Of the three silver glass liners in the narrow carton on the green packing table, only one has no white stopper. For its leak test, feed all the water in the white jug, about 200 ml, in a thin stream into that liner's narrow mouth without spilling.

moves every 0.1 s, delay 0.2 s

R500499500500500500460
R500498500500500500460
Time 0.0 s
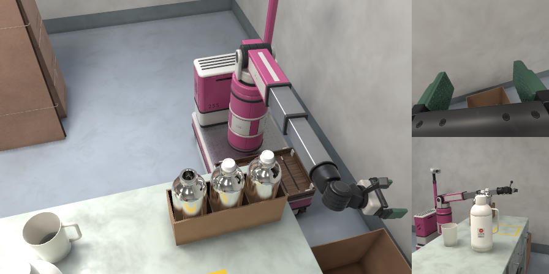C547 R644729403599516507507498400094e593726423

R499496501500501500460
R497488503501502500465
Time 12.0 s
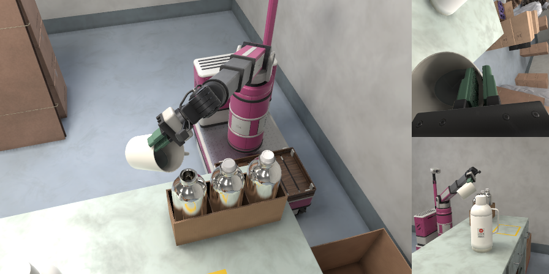C547 R461689419422551463442419510011e506675458

R506500498
R504499499501499501500
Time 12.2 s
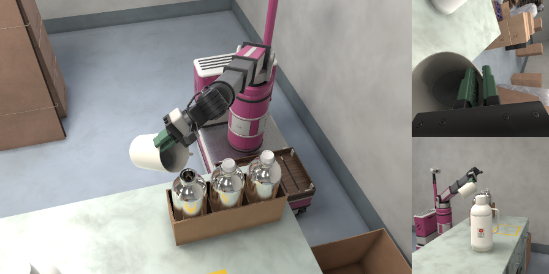C547 R465689418420549464446416508011e511677457

hold
R501498500501500501500
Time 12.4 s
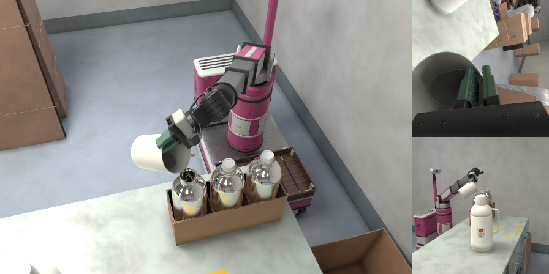C547 R466690418420548464446416507011e512677456

hold
R501499500
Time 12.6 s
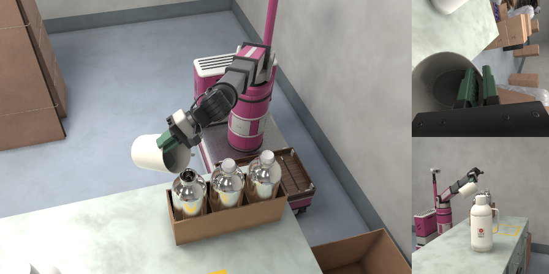C547 R467689418420548464447416507011e512677457

hold
hold
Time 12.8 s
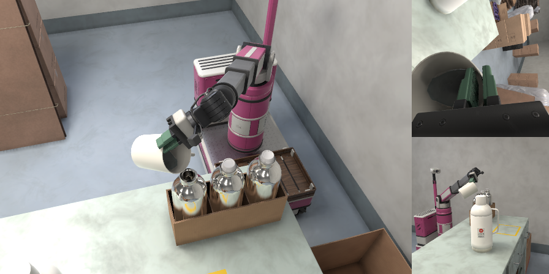C547 R466689418420548465447416506011e512677456

hold
R501499500
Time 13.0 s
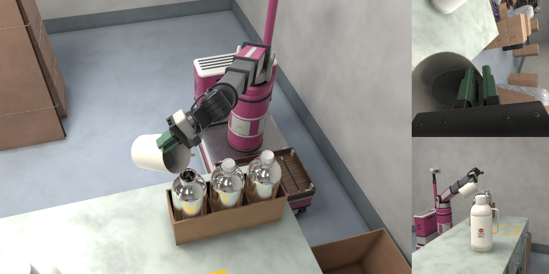C547 R467690418420548465447416507011e512677456

hold
hold
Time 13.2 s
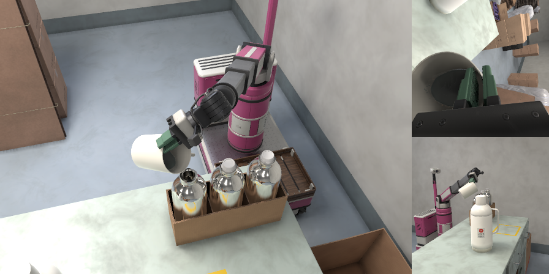C547 R467690418420548465447416507011e512677456

hold
hold
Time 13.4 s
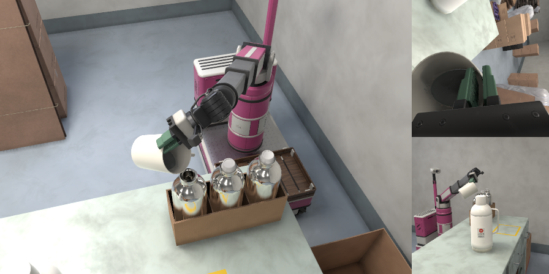C547 R467690418420548465447416507011e512677456

hold
hold
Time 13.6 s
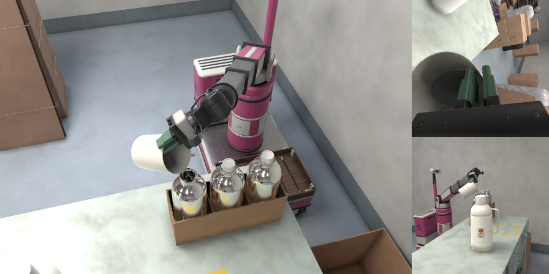C547 R467690418420548465447416507011e512677456

hold
hold
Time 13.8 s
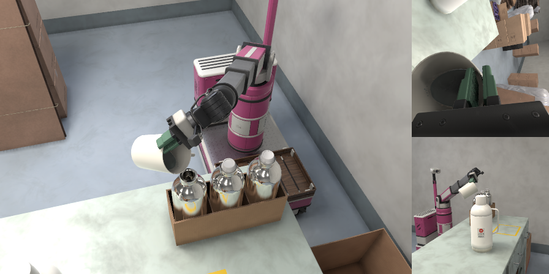C547 R467690418420548465447416507011e512677456

hold
R501498500501500501500
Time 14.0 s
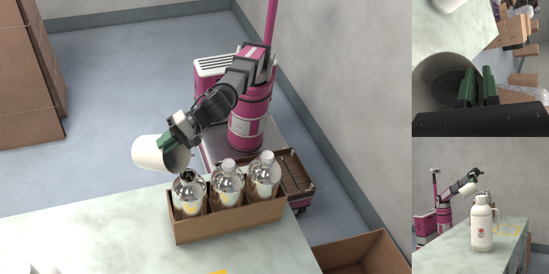C547 R467690418420548465447416507011e512677456

hold
R502498499501500502500
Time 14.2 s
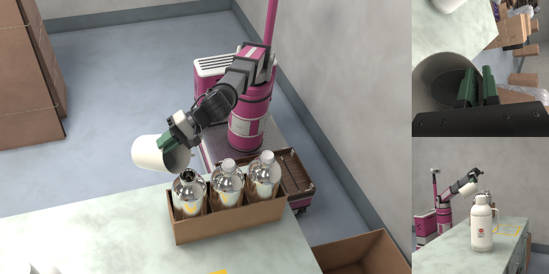C547 R467690418420548465447416506011e512677456

R503498499501500503500
R503498499502500503500
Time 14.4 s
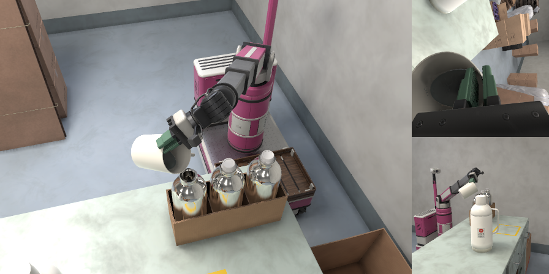C547 R467690418419548465447415506011e512677456

R504498498502500503500
R504498498502500504500
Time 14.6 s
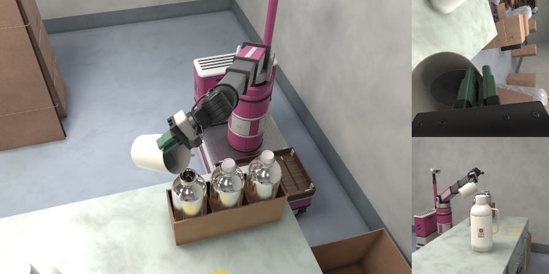C547 R467690418419546465449414506011e513678456

R505498498502500505500
R505498498503500505500
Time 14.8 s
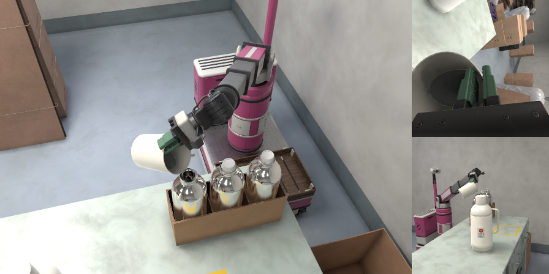C547 R468690417418546466450413504011e514678455

R506497497503500505500
R506497497503500504500
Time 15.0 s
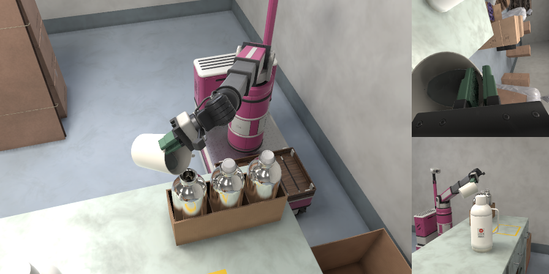C547 R469690417416543466454411503011e516679454

R506497497503499504500
R505497498503499504500
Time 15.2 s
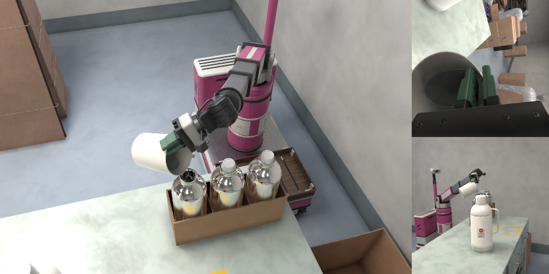C547 R470689416415541467457410501011e517680453

R503497499502500504500
R503497499502500504500
